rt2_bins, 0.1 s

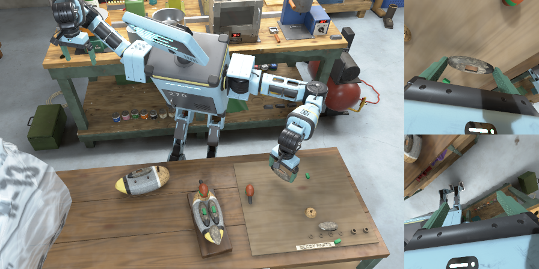R 308 -392 444, 0 0 -100, 0 -100 0, 110. L 386 507 79, 0 2 -100, -56 -83 -1, 105. Base. Camera 1264 416 1221, -65 -19 -74, -27 96 -1

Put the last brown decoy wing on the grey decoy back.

0 128 128 128 128 128 128 0 132 109 130 127 129 138 17 128 128 128
